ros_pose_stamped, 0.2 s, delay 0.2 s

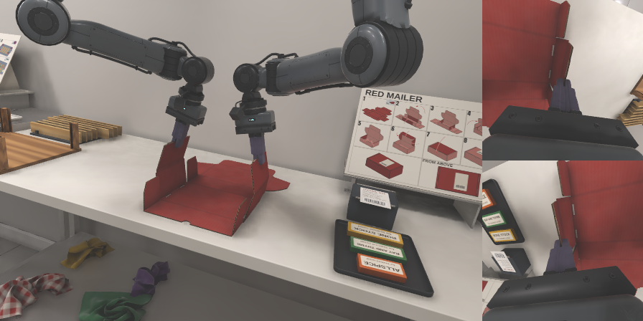R 204 -120 151, -1 -25 -97, 1 97 -25, 2. L 202 122 152, 0 24 -97, 1 97 24, 2. Base. Camera -574 -298 398, 91 27 -31, 31 -94 11
right_pose: {position: {x: 0.2037, y: -0.1204, z: 0.1510}, orientation: {x: -0.006, y: -0.992, z: 0.124, w: 0.002}}
right_gripper: {position: 0.0019}
left_pose: {position: {x: 0.2022, y: 0.1217, z: 0.1516}, orientation: {x: 0.003, y: 0.993, z: 0.121, w: 0.001}}
left_gripper: {position: 0.0019}
base: {forward: 0.0000, left: 0.0000, turn_left: 0.000}

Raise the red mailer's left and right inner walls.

right_pose: {position: {x: 0.2036, y: -0.1456, z: 0.1456}, orientation: {x: -0.002, y: -0.999, z: 0.054, w: 0.003}}
right_gripper: {position: 0.0427}
left_pose: {position: {x: 0.2026, y: 0.1478, z: 0.1463}, orientation: {x: 0.003, y: 0.999, z: 0.052, w: 0.000}}
left_gripper: {position: 0.0421}
base: {forward: 0.0001, left: -0.0002, turn_left: 0.000}
